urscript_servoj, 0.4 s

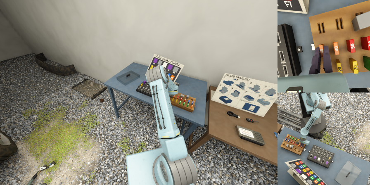R joints -3 55 -41 104 -65 -21 -71, 609 -289 56, 43 -37 -82, -66 -75 -1, 7. Torso joints 539. Base. Head -12 43. Camera 21 168 713, 72 -15 -68, -20 -98 0
servoj([-0.0452, 0.9652, -0.7154, 1.8148, -1.1419, -0.3750, -1.2462])
rq_move(229)
set_torso([0.539])
set_base([0.000, 0.000, 0.0000])
set_head([-0.2008, 0.7491])

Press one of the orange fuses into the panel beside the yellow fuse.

servoj([-0.0368, 0.8755, -0.6804, 1.8041, -1.4262, -0.3074, -1.0407])
rq_move(255)
set_base([0.000, 0.000, -0.0002])
set_head([-0.1979, 0.7489])
